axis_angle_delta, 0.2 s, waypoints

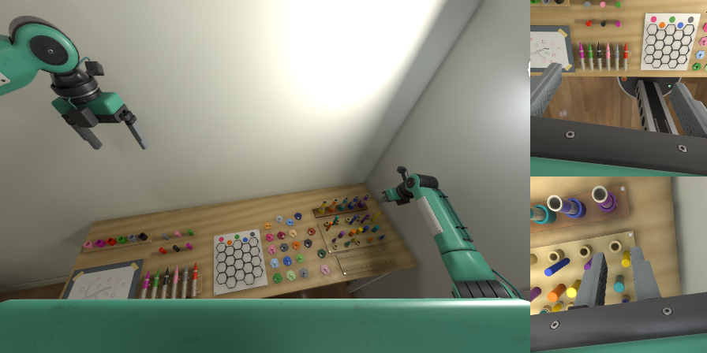R 611 -558 171, 30 4 -95, 17 -99 1, 25. L 501 365 599, 0 0 -100, 0 -100 0, 110. Base. Head 0 49. Camera 132 0 902, 65 0 -76, 0 -100 0

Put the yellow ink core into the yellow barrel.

right position: -1.8 -0.7 -4.8; rotation: -0.16 0.99 0.00 15.6
left position: 0.0 0.1 0.0
base: 0.0 0.0 0.1
